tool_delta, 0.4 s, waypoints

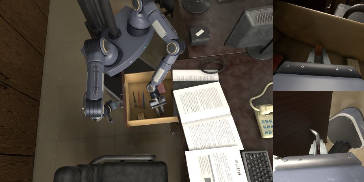R -231 1358 422, 57 60 57, -69 72 -6, 10. L 61 1376 328, 26 67 -70, -94 0 -35, 21. Camera 1438, -8 94 34, 100 8 0

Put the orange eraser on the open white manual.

R504503499499501501490 L607515399500500500480
